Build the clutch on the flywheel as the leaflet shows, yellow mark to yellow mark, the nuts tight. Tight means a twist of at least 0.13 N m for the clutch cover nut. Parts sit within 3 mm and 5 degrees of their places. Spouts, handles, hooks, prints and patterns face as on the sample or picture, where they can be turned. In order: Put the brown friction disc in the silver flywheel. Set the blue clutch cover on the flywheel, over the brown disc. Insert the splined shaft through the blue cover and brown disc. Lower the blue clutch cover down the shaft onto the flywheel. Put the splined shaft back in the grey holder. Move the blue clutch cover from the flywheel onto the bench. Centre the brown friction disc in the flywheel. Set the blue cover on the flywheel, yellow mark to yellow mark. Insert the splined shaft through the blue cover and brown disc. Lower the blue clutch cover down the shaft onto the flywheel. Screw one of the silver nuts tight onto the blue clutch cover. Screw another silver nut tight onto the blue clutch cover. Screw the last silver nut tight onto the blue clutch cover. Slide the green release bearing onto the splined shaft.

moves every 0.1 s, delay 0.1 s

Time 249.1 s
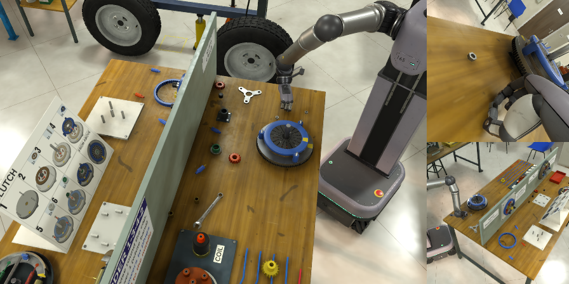C551 R577810550500600496508496400003t515527590i515548592m505537556r492534551e598706547

R501485499m500500498r500500498
R501473499
R501463499
R501467500m500501499r500501498
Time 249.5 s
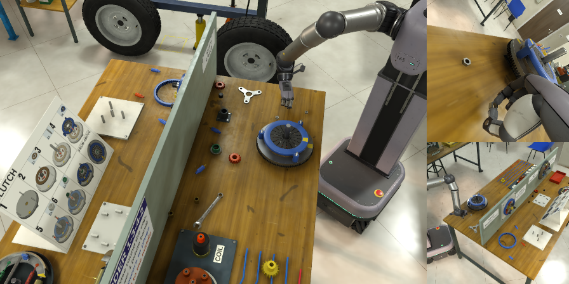C551 R577802550500600496508496400003t515527590i515548592m505537554r492534549e600700546

R501479500
hold
hold
Rm500500499r500501500
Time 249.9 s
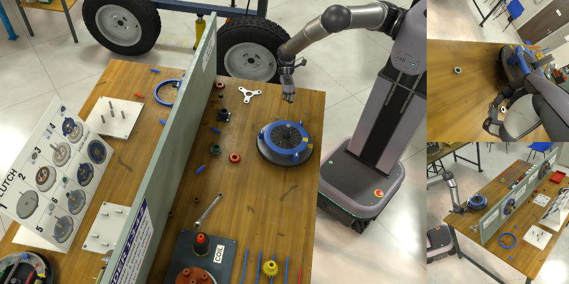C551 R577799550500600496508495400003t515527590i515548592m505537553r492535547e602697545

hold
R501488499
R501467500
R501458500
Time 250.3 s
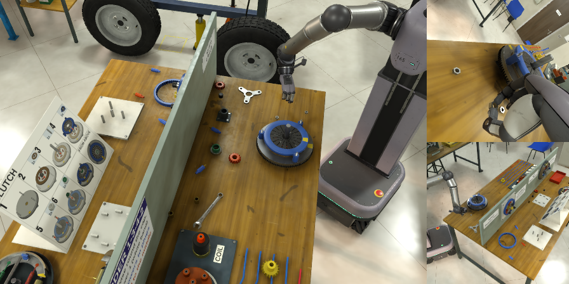C551 R576796550500600495508495400003t515527590i515548592m505537552r492535547e603694545

R502466500
hold
hold
hold
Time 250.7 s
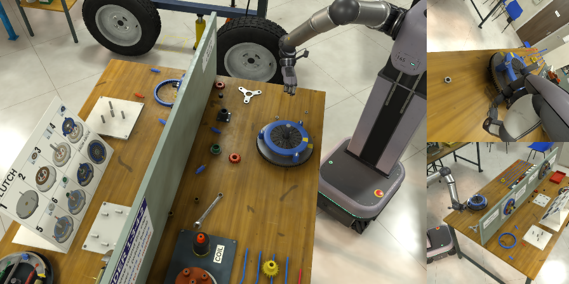C551 R577788550500600496508496400003t515527590i515548592m505537552r492535547e607688545

hold
hold
R503499499
R505500497500499500500e497490513
R509499492500498500500e496477528
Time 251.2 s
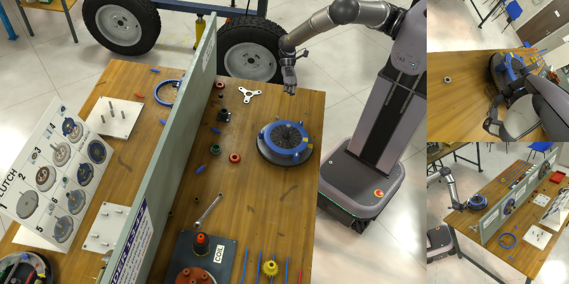C551 R577788550500600496508495400003t515527590i515548592m505537552r492535547e607688545

R511496485500495500500e494468546
R510490477500492500500e495465558
R506484471500490500500e497470559
R500481469499491500500e499479550
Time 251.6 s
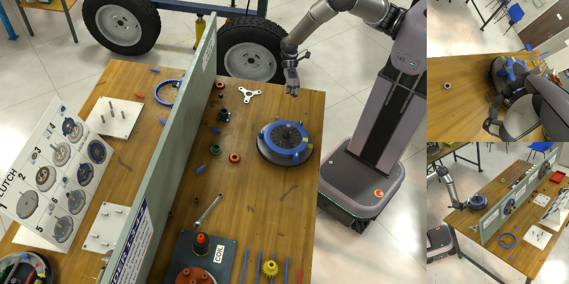C551 R580786544501600496515496401003t515527590i515548592m505537552r492535547e605677561

R496483475499493501500e500488535
R496488484e500494520
Re500497509
hold
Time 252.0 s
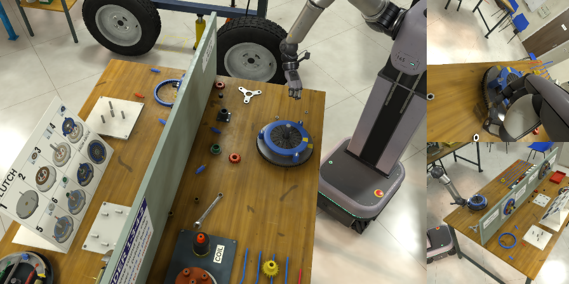C551 R579782538501600495521495402003t515527590i515548592m505537552r492535547e605674569

hold
R501499499
hold
hold
hold
R502500500
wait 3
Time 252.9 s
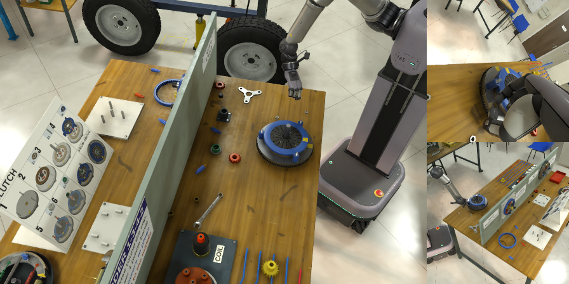C551 R579782538501600495521495402003t515527590i515548592m505537552r492535547e605674570

R501499499
R494500495500501503500
R480501487499504510500
R463503481499508518500
R454504481499512524500
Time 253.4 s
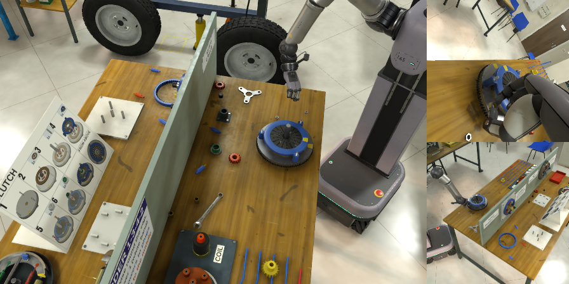C551 R571782534489599494517496401003t515527590i515548592m505537552r492535547e604675570

R457503486499513525500
R468502493500511521500e489509535
R481501498501508516500
R490501501501505510500
